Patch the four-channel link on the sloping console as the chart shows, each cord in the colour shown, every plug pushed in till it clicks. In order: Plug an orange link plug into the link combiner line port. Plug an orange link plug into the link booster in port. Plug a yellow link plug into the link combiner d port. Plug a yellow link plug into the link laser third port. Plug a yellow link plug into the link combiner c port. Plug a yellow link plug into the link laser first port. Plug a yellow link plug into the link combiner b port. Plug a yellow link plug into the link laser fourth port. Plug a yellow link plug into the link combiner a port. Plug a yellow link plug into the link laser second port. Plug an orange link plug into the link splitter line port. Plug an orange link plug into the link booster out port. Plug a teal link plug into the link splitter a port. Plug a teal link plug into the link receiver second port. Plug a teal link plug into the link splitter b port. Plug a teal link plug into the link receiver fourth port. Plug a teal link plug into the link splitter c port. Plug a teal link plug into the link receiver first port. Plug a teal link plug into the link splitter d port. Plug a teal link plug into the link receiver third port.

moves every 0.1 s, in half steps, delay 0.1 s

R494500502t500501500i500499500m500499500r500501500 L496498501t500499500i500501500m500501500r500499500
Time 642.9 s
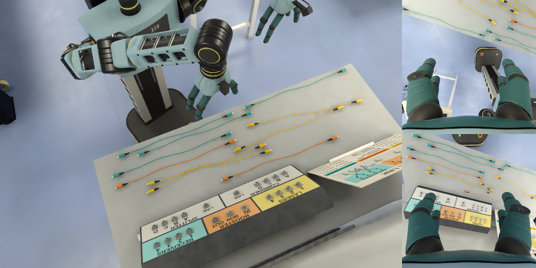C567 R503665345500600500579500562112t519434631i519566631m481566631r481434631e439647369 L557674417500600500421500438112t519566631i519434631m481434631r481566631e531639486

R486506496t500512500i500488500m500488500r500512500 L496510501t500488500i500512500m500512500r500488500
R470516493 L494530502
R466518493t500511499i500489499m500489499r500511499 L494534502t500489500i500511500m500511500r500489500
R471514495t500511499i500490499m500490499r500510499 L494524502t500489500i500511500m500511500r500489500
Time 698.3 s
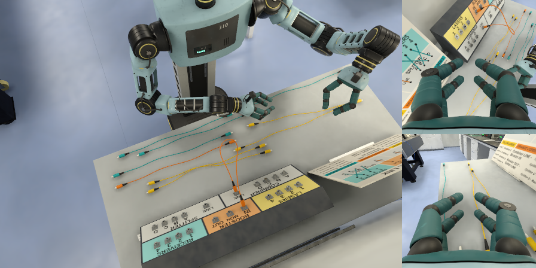C567 R561750385594533513514499401019t519482631i519518631m481518631r481482631e436753394 L597696354456570444421500562020t519518631i519482631m481483631r481517631e612713435

B501453500
B500462500
B500477500
hold
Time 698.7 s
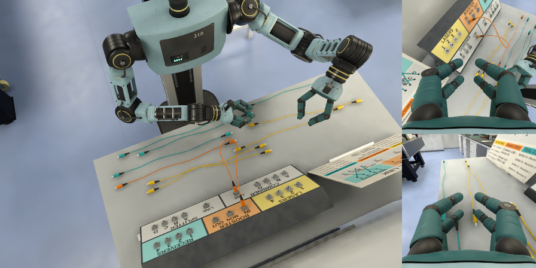C567 R539750376594532513514500401019t519482631i519518631m481518631r481482631e419753387 L575695344457571444421501562020t519518631i519482631m481483631r481517631e595713428

hold
hold
hold
hold
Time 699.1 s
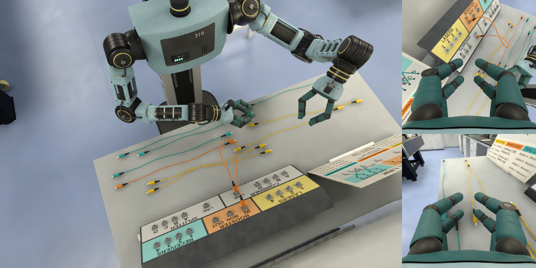C567 R541750377594533513514499401019t519482631i519518631m481518631r481482631e417753386 L577696345456571444421500562020t519518631i519482631m481483631r481517631e593713427

hold
hold
hold
R507502485500492500500t500502500i500496499m500496499r500503500
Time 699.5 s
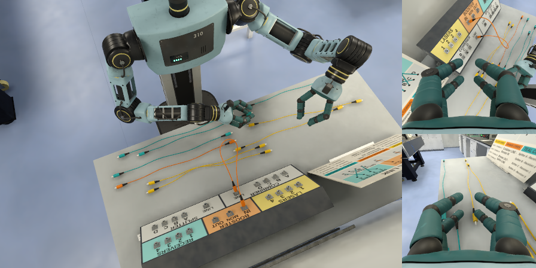C567 R540750377594532513514499401019t519482631i519518631m481518631r481482631e417753386 L576696345457571444421500562020t519518631i519482631m481483631r481517631e593713427

R517506462500484500500t500508497i500487495m500487495r500512496
R533514419500482500500t500503499i500494498m500494498r500505498
R548520382502486499500t500508497i500487495m500487495r500513495
R558524355t500497502i500505502m500505502r500496502
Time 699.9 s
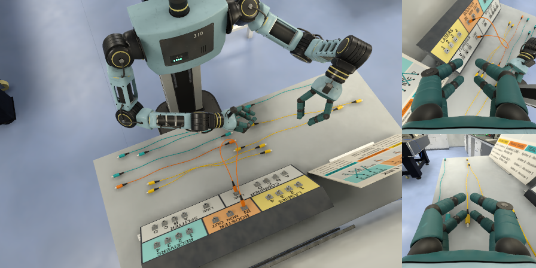C567 R544752369592533520521500402006t519487629i519509629m481510629r481489629e420751380 L576696345457571444421501562020t519518631i519482631m481483631r481517631e593713427

R558524349t500497502i500507503
R548520369500500500500m500508503
R536514401
R520508440
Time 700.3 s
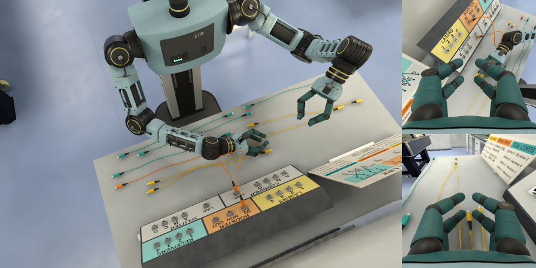C567 R553756346592532523524501403012t519486631i519514631m481514630r481486631e433745369 L577696345457571444421500562020t519518631i519482631m481483631r481517631e593713427

hold
hold
hold
hold
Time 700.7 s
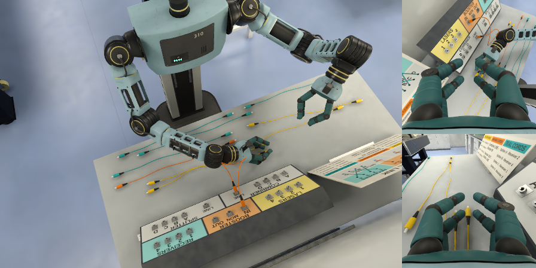C567 R555757341592532523524500403013t519485631i519515631m481515631r481485631e438742366 L576696345457571444421501562020t519518631i519482631m481483631r481517631e593713427

hold
R512510504498498501500
R522522509498494501500 L496498501
R522528509
R513528506
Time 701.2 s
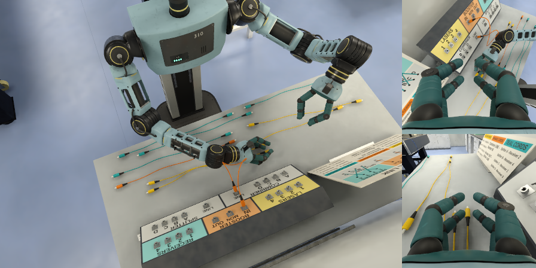C567 R557758341592533523525500403013t519485631i519515631m481515631r481485631e440742367 L576696345457571444421500562020t519518631i519482631m481483631r481517631e593713427

R505520496
R504510486
R504502480
R503500478
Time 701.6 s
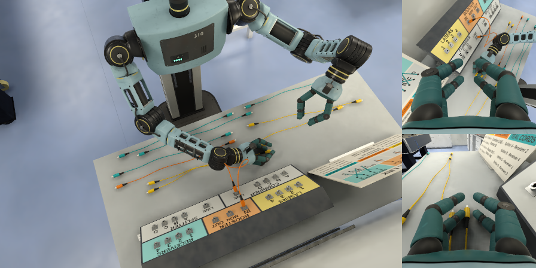C567 R559762341591533525526500404013t519485631i519515631m481515631r481485631e443741367 L576696345457571444421500562020t519518631i519482631m481483631r481517631e593713427

R497496486
R490492497
R481486500
R477484500
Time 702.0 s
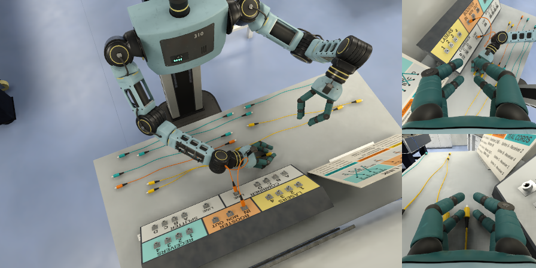C567 R559762338591533525526500403013t519485631i519515631m481515631r481484631e444740366 L576696345457571444421500562020t519518631i519482631m481483631r481517631e593713427

R481486500
hold
hold
hold
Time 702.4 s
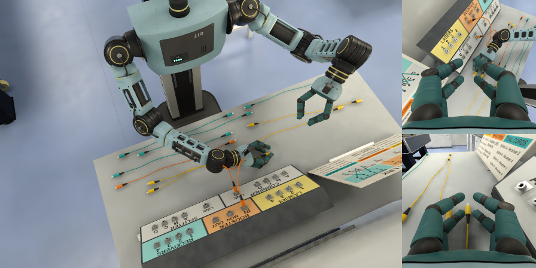C567 R556760338591533524526500403013t519485631i519515631m481515631r481485631e441741366 L576696345457571444421500562020t519518631i519482631m481483631r481517631e593713427

hold
hold
hold
R497498499
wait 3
R500500500502484499500
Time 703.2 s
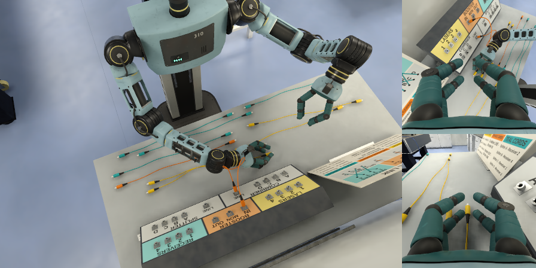C567 R556760338591533525526500403013t519485631i519515631m481515631r481485631e441741366 L576696345457571444421500562020t519518631i519482631m481483631r481517631e593713427

R503504501502470499500
R503510501501472497500
R501514502
R497518503
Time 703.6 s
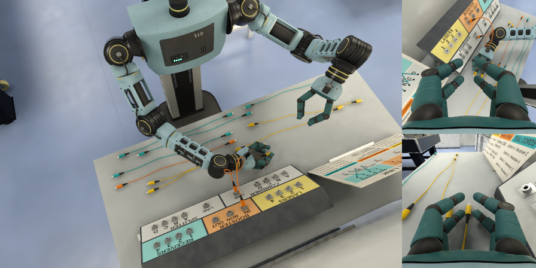C567 R557761338588532535537500407013t519485631i519515631m481515631r481485631e446737364 L576696345457571444421500562020t519518631i519482631m481483631r481517631e593713427

R496516501
hold
R498504501
hold
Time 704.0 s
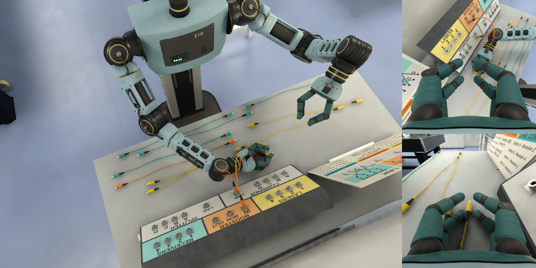C567 R557763338587532537539500408013t519485631i519515631m481515631r481485631e448736364 L576696345457571444421501562020t519518631i519482631m481483631r481517631e593713427

hold
Rm500492499r500507500
Rm500485494r500516494
hold
Rr500511494
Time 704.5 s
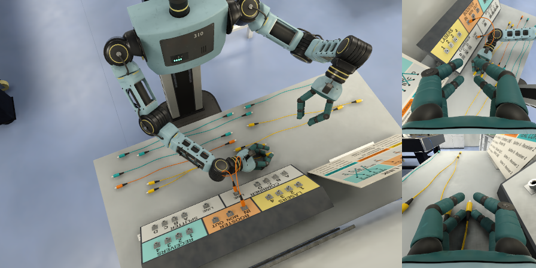C567 R557764338587532537539500408013t519485631i519515631m481510630r481489631e448736364 L576696345457571444421500562020t519518631i519482631m481483631r481517631e593713427

hold
Rr499509495
Rr499509496
Rr499509496
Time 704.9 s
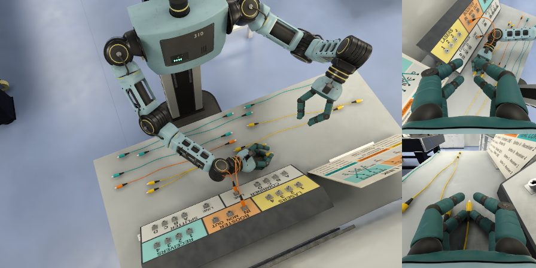C567 R557764338587532537539500408013t519485631i519515631m481509629r481490630e448736364 L576696345457571444421500562020t519518631i519482631m481483631r481517631e593713427

Rr499509496
Rr499509496
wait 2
R497478503
R494460508
R481446543
R464446585
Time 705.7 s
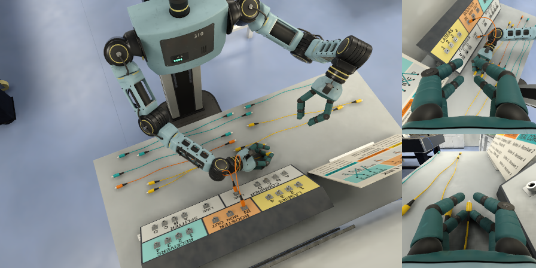C567 R557761338587532537539500408013t519485631i519515631m481509629r481490630e447736364 L576696345457571444421500562020t519518631i519482631m481483631r481517631e593713427

R448456626500498500500
R439464648500500500500e397550538
R433454650501506502500e398540535
R433430642500514506500e407526532
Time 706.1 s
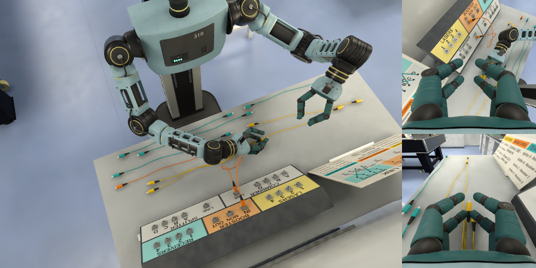C567 R550754354587533536538499408013t519485631i519515631m481509629r481490630e434744368 L576696345457571444421500562020t519518631i519482631m481483631r481517631e593713427

R439394612499526511500e440514521
R447362580499536515500e481504507
R457340540498546520500e532492489
R463330511500554523500e580476468
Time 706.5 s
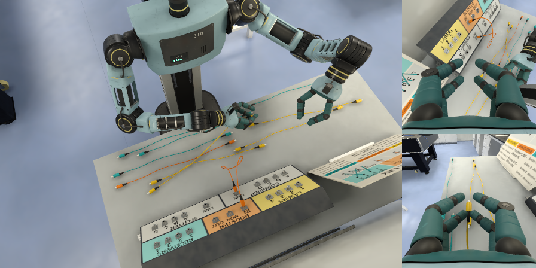C567 R541740373589539525527500404014t519485631i519515631m481509629r481490630e422747372 L576696345457571444421500562020t519518631i519482631m481483631r481517631e593713427

R473330484500564530500
R481338462502570535500
R490362440506574540500
R499390424511576543500e635356430
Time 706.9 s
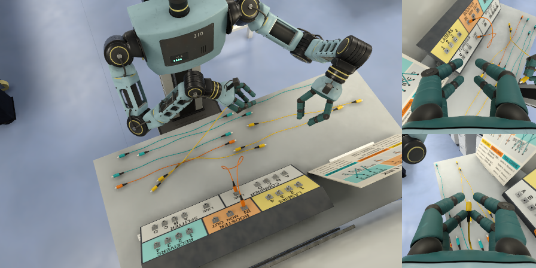C567 R536714372585553497496502400014t519485631i519515631m481509629r481490630e438741365 L576696345457571444421500562020t519518631i519482631m481483631r481517631e593713427

R513436409515578543500e590350429
R525482394516578541500e549356432
R536532384516576535500e523386450
R543570379515572526500e519428476
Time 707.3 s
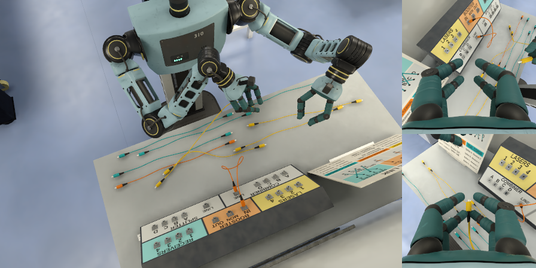C567 R538703358562573471455503411014t519485631i519515631m481509629r481490629e456719354 L576696345457571444421501562020t519518631i519482631m481483631r481517631e593713427

R546598382515568520500e523468500
R546614389513562514500e531490517
R542622390513558513500
R532622391512554511500
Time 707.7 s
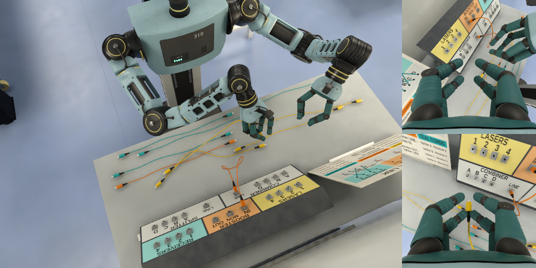C567 R545716338537583459424502435014t519485631i519515631m481509629r481490629e460710352 L576696345457571444421501562020t519518631i519482631m481483631r481517631e593713427

R502610396510546509500
R469590405507538508500
R447558425504524505500
R440530449
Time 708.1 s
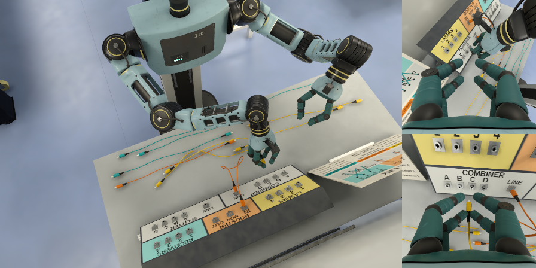C567 R548733323522588457410500455014t519485631i519515631m481509629r481490629e464710355 L577696345457571444421500562020t519518631i519482631m481483631r481517631e593713427

R454512471
hold
hold
hold
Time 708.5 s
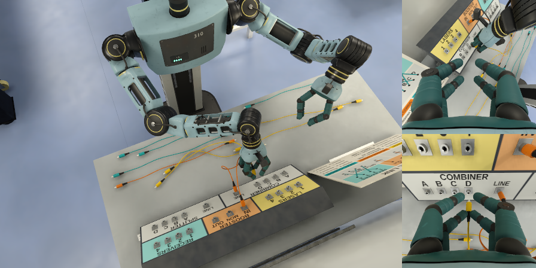C567 R540738314517588457407500463014t519485631i519515631m481509629r481490630e459713353 L576696345457571444421500562020t519518631i519482631m481483631r481517631e593713427

R496498501
hold
hold
R499504498502500499500
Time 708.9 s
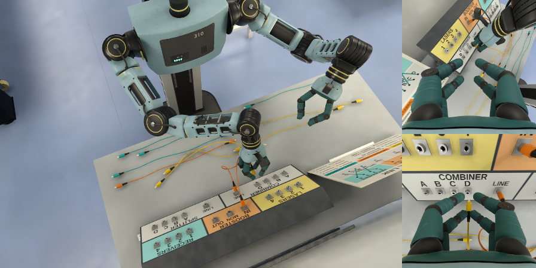C567 R540739314517588456407499463014t519485631i519515631m481509629r481490630e459713353 L576696345457571444421500562020t519518631i519482631m481483631r481517631e593713427

R502510493503498497500
R505514490505498496500
R505514490505496496500
R504510492
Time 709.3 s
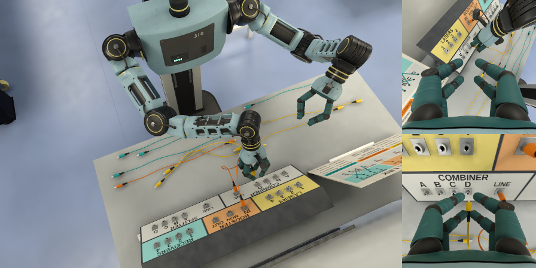C567 R540740313518589458407501462014t519485631i519515631m481509629r481490629e459714353 L576696345457571444421500562020t519518631i519482631m481483631r481517631e593713427

hold
hold
hold
hold
hold
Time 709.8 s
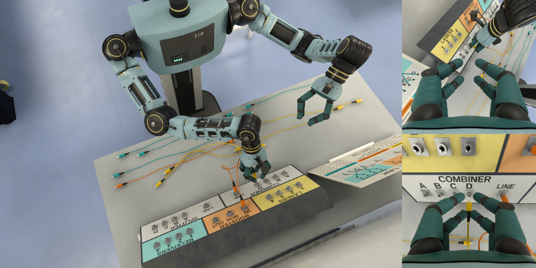C567 R541741312519589460408502461014t519485631i519515631m481509629r481490629e459714353 L576696345457571444421500562020t519518631i519482631m481483631r481517631e593713427

hold
R497502499
R500506494
R503510490
R502512489
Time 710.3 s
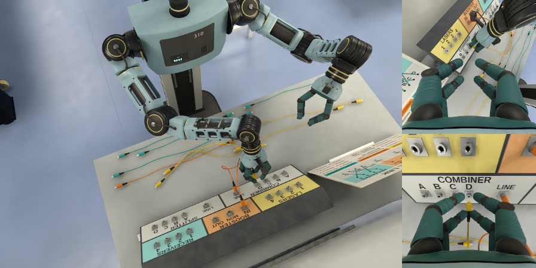C567 R541742312519589460408502461014t519485631i519515631m481509629r481490629e459714354 L576696345457571444421500562020t519518631i519482631m481483631r481517631e593713427

R502512489
R502512489
R502512489
R504514486
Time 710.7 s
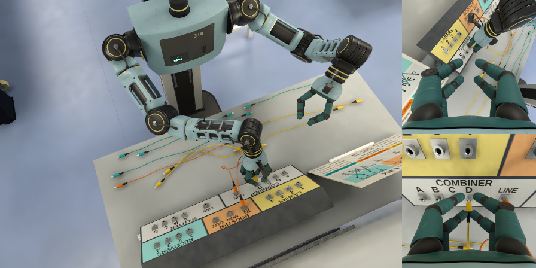C567 R542744310519589460408502461014t519485631i519515631m481509629r481490629e460713354 L576696345457571444421501562020t519518631i519482631m481483631r481517631e593713427

R505516483
R504518482
R502518482499500498500
R503516484
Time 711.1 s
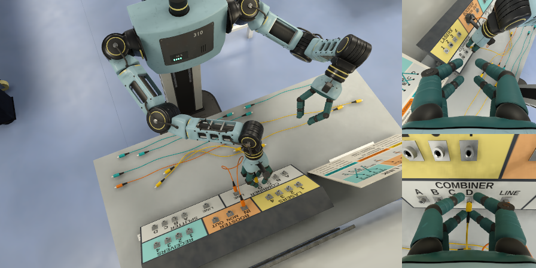C567 R543745308519590460408502461014t519485631i519515631m481508628r481489629e462712355 L576696345457571444421501562020t519518631i519482631m481483631r481517631e593713427

R500514487
hold
R499506496
R495500504
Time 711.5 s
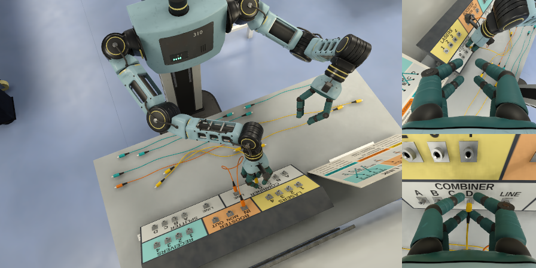C567 R543745308520590460408503460014t519485631i519515631m481508628r481490629e462712355 L576695346457571444421501562020t519518631i519482631m481483631r481517631e593713427

R495498504
hold
hold
hold
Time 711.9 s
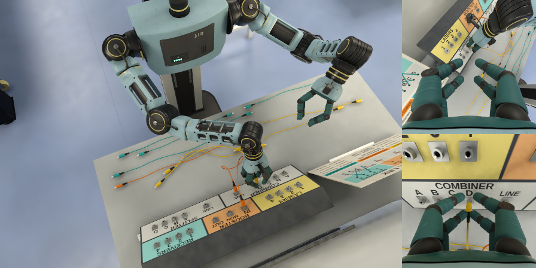C567 R543745308520589460408503461014t519485631i519515631m481508628r481489629e461713354 L576696345457571444421500562020t519518631i519482631m481483631r481517631e593713427

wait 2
Rm500496498r500505498 Lt500497499i500503499m500504499r500496499
R496500501m500500499r500500499 Lt500491497i500512496m500512496r500488496
Rt500498500i500502500m500502500r500498500 Lt500496499i500505499m500505499r500495499
Rt500497500i500503500m500502500r500497500 Lt500492497i500512495m500512495r500488495
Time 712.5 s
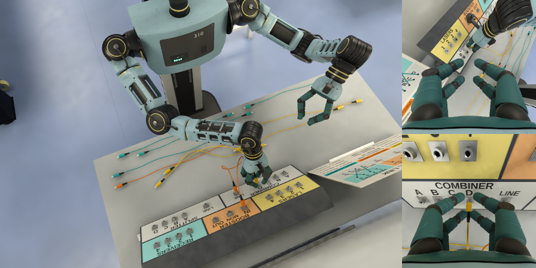C567 R543745309520589460408503461014t519485631i519515631m481509628r481489629e461713354 L576696345457571444421500562017t519517631i519483631m481484631r481516631e593713427

R497498503 Lt500503502i500496502m500495502r500505502
Rr500499500
R494486508m500502500
R491466518m500504502r500498501
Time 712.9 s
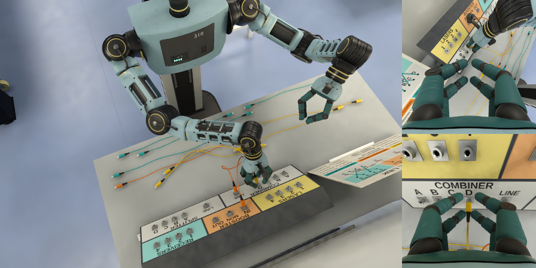C567 R543745309520589460408503461019t519482631i519518631m481511628r481486629e460713354 L576696345457571444421500562009t519513631i519488630m481489630r481511630e593713427

R500442538m500505502r500497501
R523422562m500505502r500497502
R542410585497496499500r500497501
R546406603495488498500
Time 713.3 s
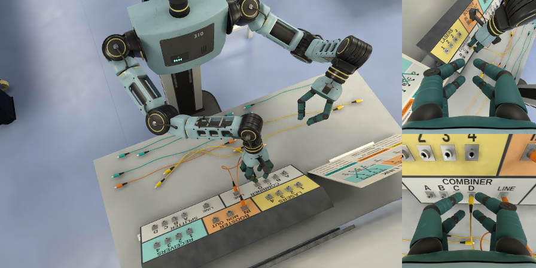C567 R543739312520589460408503461019t519482631i519518631m481515630r481485630e461712354 L576696345457571444421500562013t519515631i519485631m481485631r481515631e593713427

R530400610490476495500e522476507
R500394610484462491500
R473384600481452488500 L484500501
R455376585483444487500m500501500 L465506504500502500500
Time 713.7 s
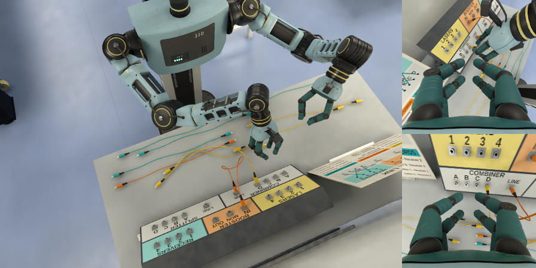C567 R550722330527586458413503451020t519482631i519518631m481517631r481482631e465708356 L577696345457571444421500562013t519515631i519485631m481485631r481515631e593713427

R435386550485440488500 L435514508500504500500
R406408503488438489500e409496445 L398522512500508500500
R380438459490440489500e370506437 L367530514502510499500
R364460431492444490500e352516445 L345536516503512497500
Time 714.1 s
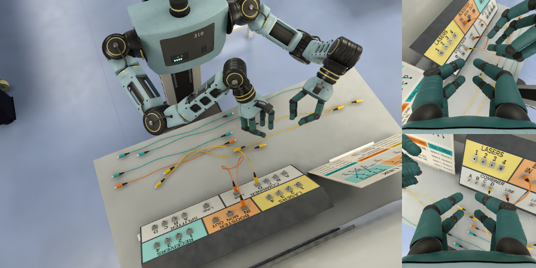C567 R543705340545580460430504428020t519482631i519518631m481518631r481482631e457708350 L570697346456571445422501562013t519515631i519485631m481485631r481515631e592715427

R355474419493448492500 L334538517503512497500
R356482414493452492500 L331538520505512496500
R360486415493454492500 L332540522504512499500
R365488416493456492500 L330540523504514501500
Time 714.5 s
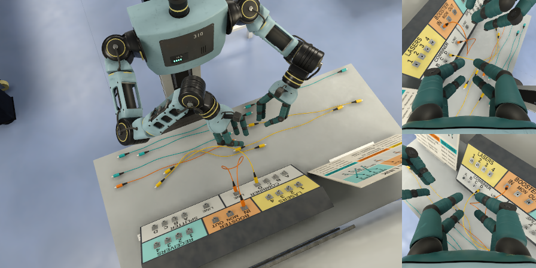C567 R520698328561575475459503409020t519482631i519518631m481518631r481482631e434712343 L543704348454573449426501567013t519515631i519485631m481485631r481515631e588720424

R378490424493462492500 L331542518501514504500
R403490439494470494500 L331542514498514507500
R433494460496480495500 L332546505495514510500
R465496478 L334550498491514516500
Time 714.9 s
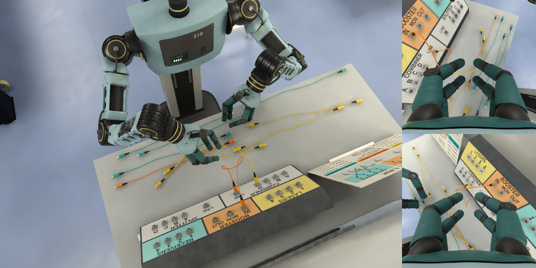C567 R502696317568572486478501402020t519482631i519518631m481518631r481482631e418715344 L519710350451573453430500572014t519515631i519485631m481485631r481515631e580725416

L340558485488514519500
R496498499 L348564470483514525500
L359572447480514528500
L375578425475514532500
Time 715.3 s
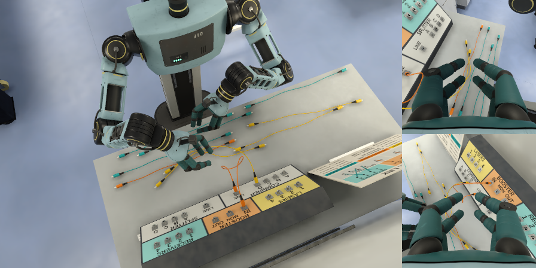C567 R496696313570570489485500401020t519482631i519518631m481518631r481482631e415715344 L489720348441566454437498577014t519515631i519485631m481485631r481515631e568732411

L390588409473512533500
L404598400473512531500
L422612410474510528500
L444628430478506522500
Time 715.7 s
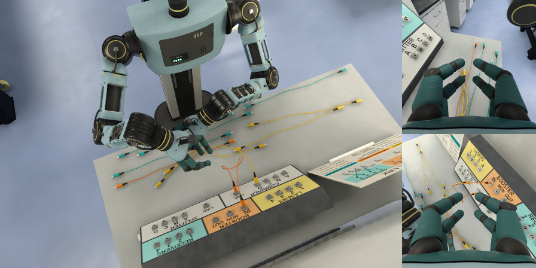C567 R496696313570571489485500401020t519482631i519518631m481518631r481482631e415715344 L469733335427548452444497583014t519515631i519485631m481485631r481515631e556740411

L466626457483502519500
L486608479487498513500
L497578492
L504546499
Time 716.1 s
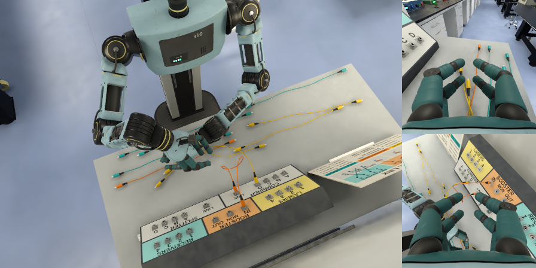C567 R496696313570571489485500401020t519482631i519518631m481518631r481482631e415715344 L461751325420535451447499585014t519515631i519485631m481485631r481515631e549744414

hold
hold
hold
hold
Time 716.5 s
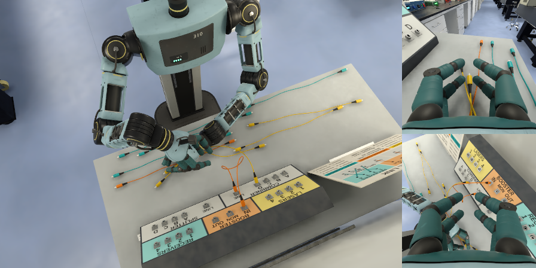C567 R496696313570570489485500401020t519482631i519518631m481518631r481482631e415715344 L462757325420533449446500584014t519515631i519485631m481485631r481515631e549746416

hold
hold
R503500503
R504500505 L503498503
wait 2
L501498504
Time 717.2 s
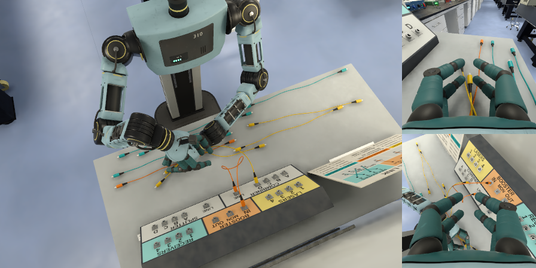C567 R496696313570570489485500401020t519482631i519518631m481518631r481482631e415715344 L462757325420533449446500584014t519515631i519485631m481485631r481515631e549746416

hold
hold
L489508499498496501500
L481518494498494501500
L481526494498494501500
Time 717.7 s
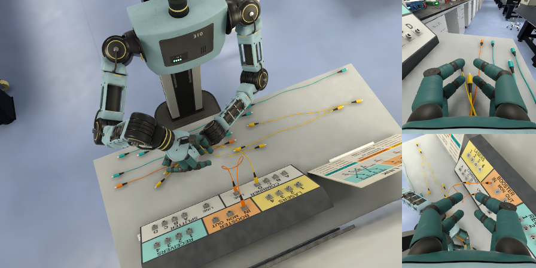C567 R496696314570570489485500401020t519482631i519518631m481518631r481482631e415715344 L461758325421533448445500584014t519515631i519485631m481485631r481515631e548746416

L490526495
L502520495
L509510490
L514504485
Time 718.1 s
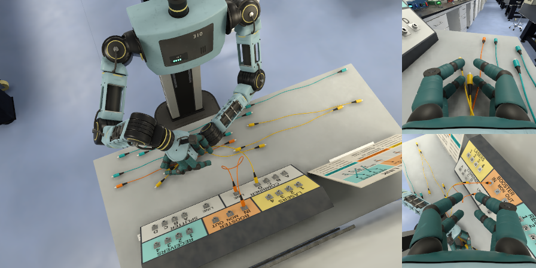C567 R496696314570570489485500401020t519482631i519518631m481518631r481482631e415715344 L460762323422532447444500583014t519515631i519485631m481485631r481515631e546747416

L514500485
L510496492
L508492506
L511486513
